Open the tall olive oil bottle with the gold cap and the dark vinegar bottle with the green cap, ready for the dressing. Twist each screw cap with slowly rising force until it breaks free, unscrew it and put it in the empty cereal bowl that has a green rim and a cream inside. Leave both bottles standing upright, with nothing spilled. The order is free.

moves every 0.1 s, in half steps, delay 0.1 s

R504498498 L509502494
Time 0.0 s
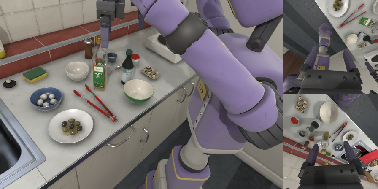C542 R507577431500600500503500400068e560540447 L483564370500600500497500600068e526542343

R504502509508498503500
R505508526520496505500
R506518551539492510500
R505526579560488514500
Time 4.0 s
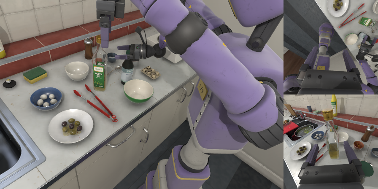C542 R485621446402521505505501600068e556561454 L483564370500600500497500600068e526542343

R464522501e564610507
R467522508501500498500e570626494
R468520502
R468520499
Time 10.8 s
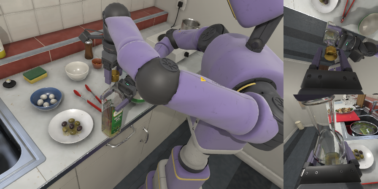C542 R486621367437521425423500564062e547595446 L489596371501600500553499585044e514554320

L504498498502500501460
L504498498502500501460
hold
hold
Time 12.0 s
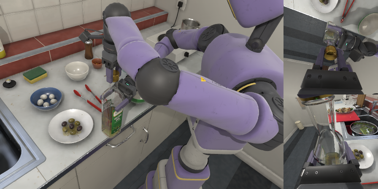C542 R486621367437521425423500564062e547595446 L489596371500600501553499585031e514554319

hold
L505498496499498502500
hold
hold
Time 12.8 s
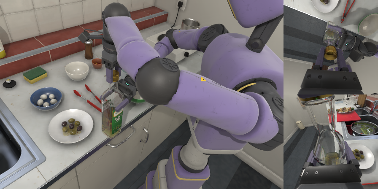C542 R486621366438521425423500564062e547595446 L489596371501600500552499586031e514554320

hold
L504500498500494500500
L502500497500492500500
L502500497502490501500
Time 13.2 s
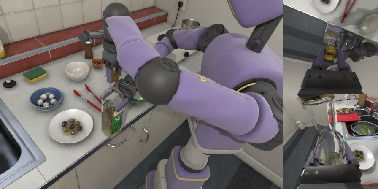C542 R486621366438521424422500563062e547595446 L489596371501600500550500586031e514554320

L502500497502488501500
L504498498499484502500
L504498498499480502500
L504500498500472500500
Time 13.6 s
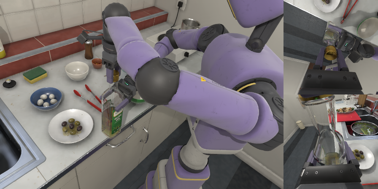C542 R486621366438521424422500563062e547595446 L489596371501600500544499590031e514554320

L502500497500464500500
L502500497499448502500
L505498496499432502500
L505498496499418502500
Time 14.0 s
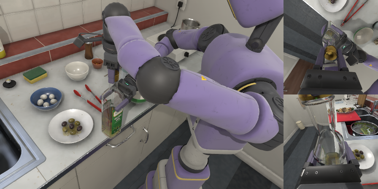C542 R486621366438521425423500564062e547595446 L489596371501600500518500598031e514554320

L505498496500406500500
L503498495500400500500
L502498497499398502500e505488508
L503498495499398502500
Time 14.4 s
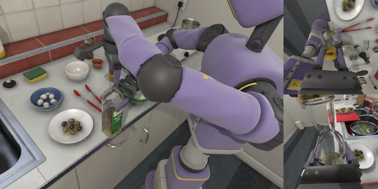C542 R486621367437521425423500564062e547595446 L489596371500600501451499587031e514552319

L505498496500398500500
L505498496498398499500
L505496496498398499500
L505498496500398500500
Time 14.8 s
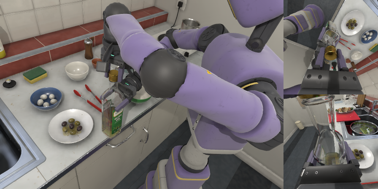C542 R486621367437521425423500564062e547595446 L489596371500600500403500526031e515549320

L505498496500398500500
L505496496498398499500e508486514
L505496496498398499500
L505496496500398500500
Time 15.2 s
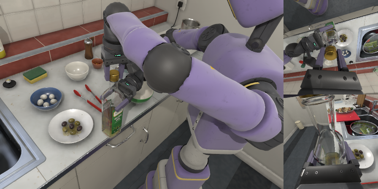C542 R486621367437522425423500564062e547595446 L489596371500600500414500450031e516546321

L505498496500398500500
L505498496500398500500
R502496497499500502500 L505496496500398500500
L504496498500398500500
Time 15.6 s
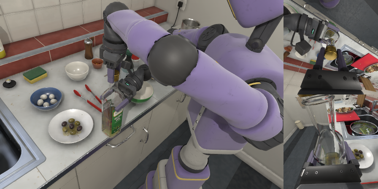C542 R486621367437522425423500564062e547595446 L489596371500600500475499403031e518544322

L504496498501398498500
L504498498501398498500
L505496496500398500500
L505496496500398500500e511486516
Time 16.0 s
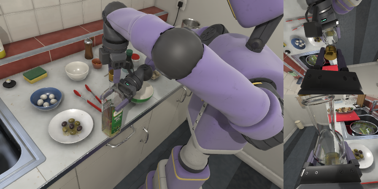C542 R486621367437522425423499564062e547595446 L489596371501600500551499414031e519541323

L504496498500400500500
L504494498500410500500
R504496498 L505496496500426500500
L503496495500446500500
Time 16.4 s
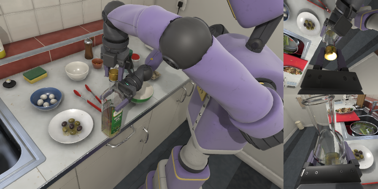C542 R486621367437521425423499564062e547595446 L489595371501600500596499473031e522537325

L503496495500464500500
L504496498499482502500
L504498498500494500500
hold
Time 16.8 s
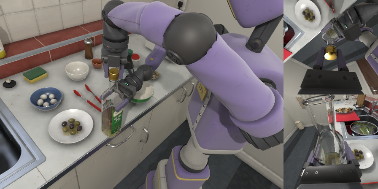C542 R486621367437521425423499564062e547595446 L489595371500600500600500502031e523536326

hold
L505502496
L505504496499500502513
hold
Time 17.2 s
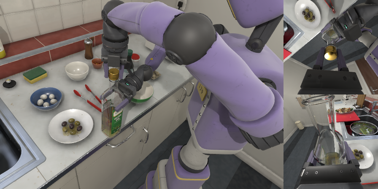C542 R486621367437521425423499564062e547595446 L489595371501600500600499503031e523536326

hold
hold
L504496498
L504482498
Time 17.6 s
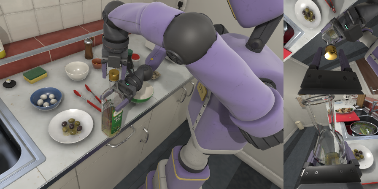C542 R486621367437521425423499564062e547595446 L489595371500600499600500503044e523536326

L505468496
L505458496
R503496499 L504454498
R499496513500504500500 L504464498
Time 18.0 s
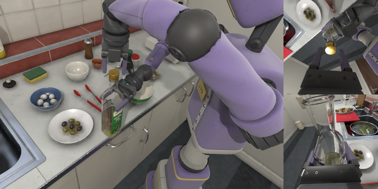C542 R486621367437521425423499564062e547595446 L489589371500600500600500503044e524534326

R493496531500510500500 L505476496501504498500
R485496554500518500500 L504486498502522501500
R477496578500526500500 L504496498502546501500
R474498590500530500500 L505500496500574500500
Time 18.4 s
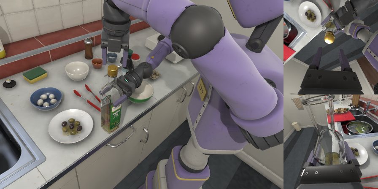C542 R484621374432521430429500570062e551594448 L489583371500600500600500495044e525533327

R473498596501530503500 L503500495500596500500
R472496598501532503500 L503500495502604501500
R470496601500534500500 L505500496502606501500
R473496601500534500500 L505498496500604500500
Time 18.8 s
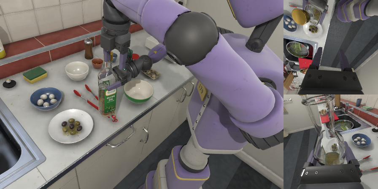C542 R477621395418521447446499584062e560592451 L489583371500600500575500434044e523536324

R474496602500534500500 L505498496500604500500
R474496602500534500500 L504500498503606499500
R474494602502536501500 L505500496503606499500
R475494600501536503500 L505500496502606501500
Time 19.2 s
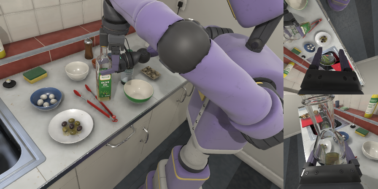C542 R470621418407522469468500595062e563590452 L489583371501600500503500400044e520539323

R477496597499536502500 L505500496502606501500
R481502594500536500500 L505500496500604500500e495512508
R484510587500532500500 L503500495500604500500
R491528556500522500500 L505498496502606501500
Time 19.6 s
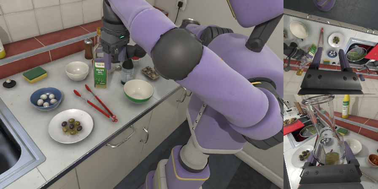C542 R464622440402521495494500600062e562589452 L489583371501600500429501429044e519542322

R499544521500510500500 L505498496503606499500
R505542503 L505500496501606498500
R506532499 L505500496500600500500
R504522498 L505500496502582501500
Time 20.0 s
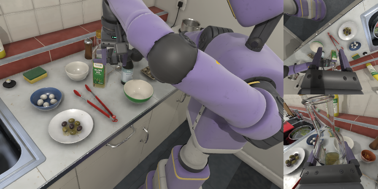C542 R462630447402520504504500600062e561598448 L489583371502600500400502503044e517544322

R507518497 L505500496500558500500
R507508497 L505500496500532500500
hold
hold
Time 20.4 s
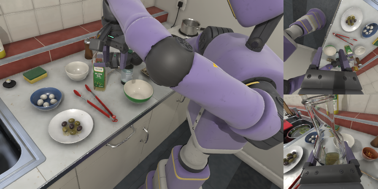C542 R462635447402521504504500600062e562604445 L489583371501600499412501548044e517546322

R502498497
hold
hold
hold
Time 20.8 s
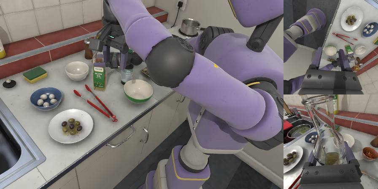C542 R462635447402521504504500600062e562604444 L489583371501600500412501548044e517546322

hold
R502496497
hold
hold
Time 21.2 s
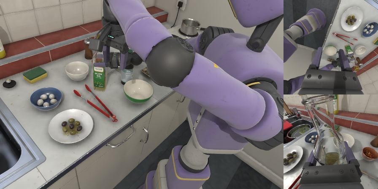C542 R462635448402521504504500600062e562604444 L489584371501600500412501548044e517546322

hold
R504496498500500500510
hold
hold
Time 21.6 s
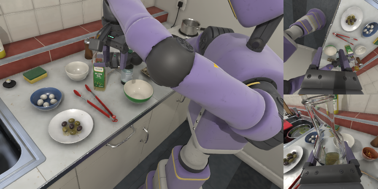C542 R462635448402521504504500600063e562604444 L489584371501600500412501548044e517546322

hold
R503490495
R510478495500500496500
R519466496500500488500
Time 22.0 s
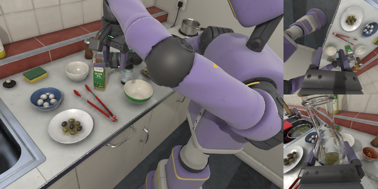C542 R462634447402521504504500600068e562603445 L489583371501600500412501548044e517546322

R525452497498500480500
R525446497498504473500
R521448501497508470500
R515452502497508467500
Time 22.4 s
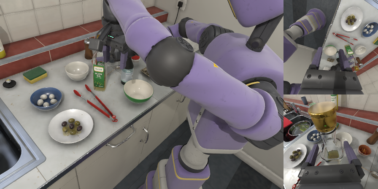C542 R466625447406535505506500600068e560582454 L489583371501600499412501548044e517546322

R511458502495510466500
R507464497495510466500
R506466494493510465500
R506466494493510465500
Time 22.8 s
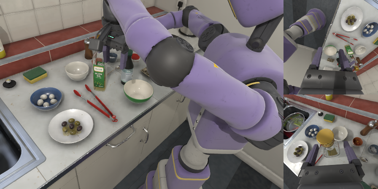C542 R468616448419557511514501599068e560574455 L489583371501600500412501548044e517546322

R504466493493508465500
R503466495493510465482
R503472495495510466500
R502480497494510468500
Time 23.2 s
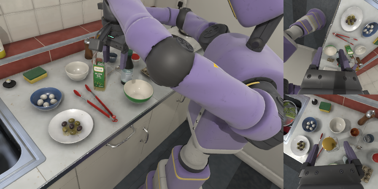C542 R468608448438577513521501598068e553576453 L489583371501600500412501548044e517546322

R499492497492510467500
R499502497492508467500
R500506496493506470500
R500506496495506478500
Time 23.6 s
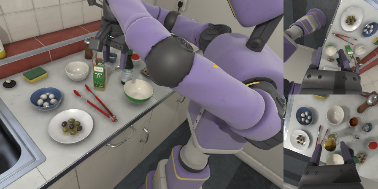C542 R468606447460591511528500596050e541579448 L489583371501600500412501548044e517546322

R502502497497504489500
hold
hold
hold
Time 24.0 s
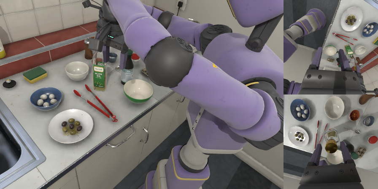C542 R467607447471595509530500595050e535578445 L489583371501600500412501548044e517546322

hold
R502498497500500500477
hold
hold
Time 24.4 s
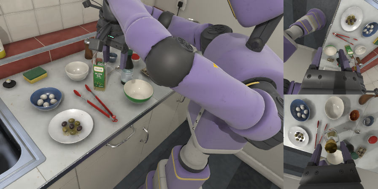C542 R467607447471595509530500595047e535578445 L489583371501600500412501548044e517546322

hold
R504498498502500501492
R505492496
R505480496
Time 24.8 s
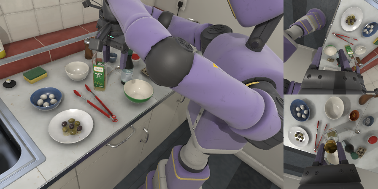C542 R467607447471595510530500595031e535578445 L489583371501600500412501548044e517546322

R505468496
R505462496
R504464498
R504470498
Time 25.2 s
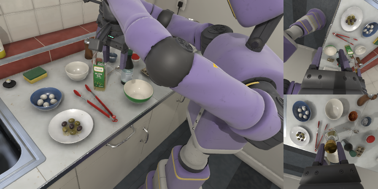C542 R467601447470595510530499595031e534576444 L489583371501600500412501548044e517546322

R504482498
R504492498
hold
hold
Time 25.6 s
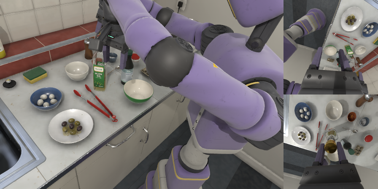C542 R467597447471595510530499595031e533574444 L489583371501600500412501548044e517546322

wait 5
R520494498
R540488499
R564482502
R584480505498500499500
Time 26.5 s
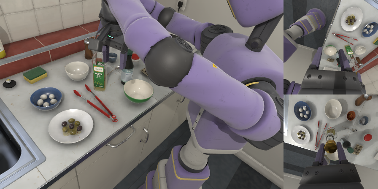C542 R471596448470595510530499595031e537575446 L489583371501600500412501548044e517546322

R597486506
R604496503498502499500
R600518499498504499500
R591542491498506496500
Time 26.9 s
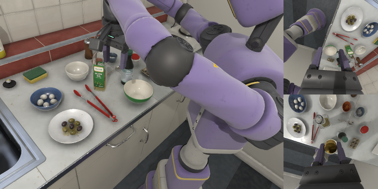C542 R491594449470595510531499595031e556570455 L489583371501600500412501548044e517546322

R572564483496510495500
R553582479496512495500e540480497
R535592477498512496500
R522596476499512497500
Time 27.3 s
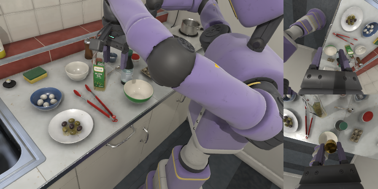C542 R506608447473596511537500593031e574560455 L489583370501600500412501548044e517546322

R517598477499512497500
R515596476497512498500
R516596475498512499500
R514594473499512497500
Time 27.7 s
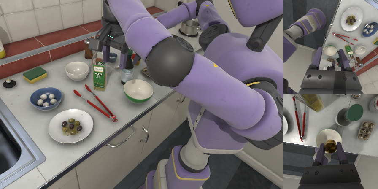C542 R509630442476596511546501589031e570564456 L489584371501600499412501548044e517546322

R513590475499510497500
R511582479499510497500
R511562483498508499500
R507540488500506500500
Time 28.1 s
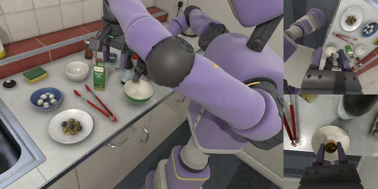C542 R512651437480597513553500585031e562574455 L489583371501600500412501548044e517546322

R506518494
hold
R504498498
hold
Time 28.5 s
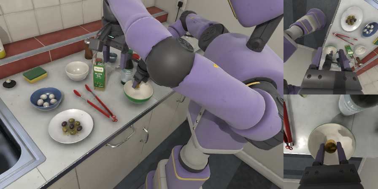C542 R513657436480597513556500583031e560578455 L489583371501600500412501548044e517546322

R502500497
R501510498
R501524498
R502534497
R502540497
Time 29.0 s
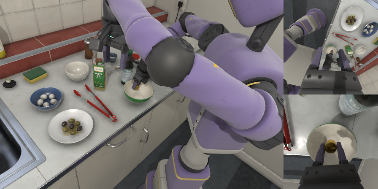C542 R512660436480597513556500583031e559580454 L489583371501600500412501548044e517546322

R504538498
R504534498
R502528497
R504522498
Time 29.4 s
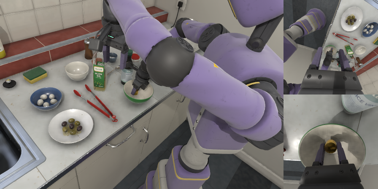C542 R512669436480597513556500583031e557585453 L489583371501600500412501548044e517546322

R504512498
hold
hold
hold
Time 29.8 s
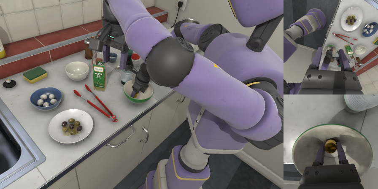C542 R512672436480597513556500583031e556588452 L489583371501600500412501548044e517546322

hold
hold
R500496500
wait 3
R502498497500500500510
R502498497500500500508
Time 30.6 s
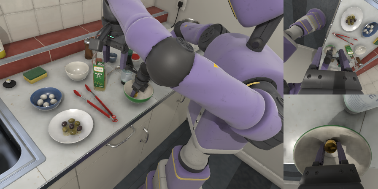C542 R512672436480597513556500583031e556588452 L489583371501600500412501548044e517546322

hold
hold
R504494498
R504484498
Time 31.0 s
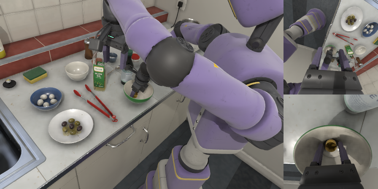C542 R512672436480597513556500583039e556588452 L489583371501600500412501548044e517546322

R503466499
R501450498
R502442497
R502440497
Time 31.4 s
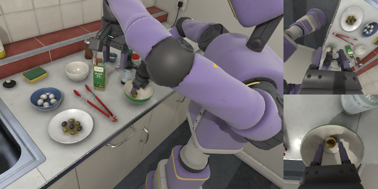C542 R512665436480597513556500583039e558583453 L489583371501600500412501548044e517546322

R504448498
R501462498
R501478498
R502490497
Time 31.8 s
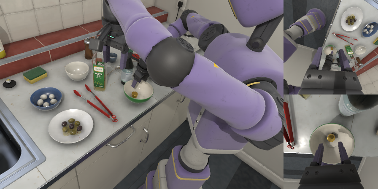C542 R512654436480597513556500583039e561577455 L489583371501600500412501548044e517546322

hold
hold
R506498509506494509529 L505498496500522500500
R511494521514490518500 L505498496500548500500
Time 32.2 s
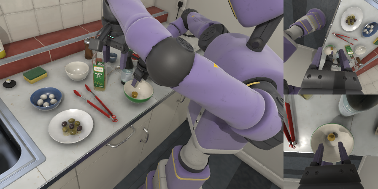C542 R512653436480597513556500583039e561576455 L489583371501600500412501548044e517546322

R515492526518488523500 L504500498503574499500
R515492528520486524500 L504500498503594499500
R514492527521484527500 L505500496500600500500
R512490526520486529500 L505500496500602500500
